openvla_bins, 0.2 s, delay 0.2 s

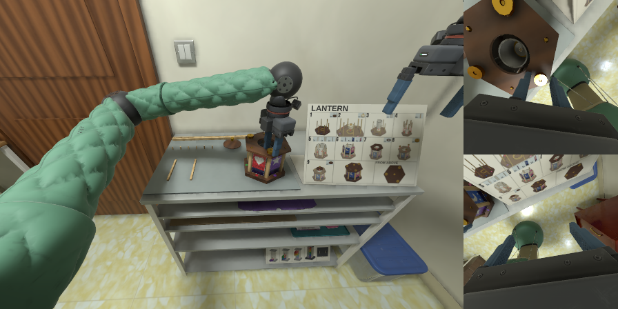R 430 -103 355, 0 81 58, 99 9 -14, 110. L 133 -19 519, 0 81 59, 39 54 -74, 38. Base. Camera 447, 0 -81 -59

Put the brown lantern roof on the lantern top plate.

128 128 128 128 128 128 255 127 117 124 128 126 127 89 128 128 128
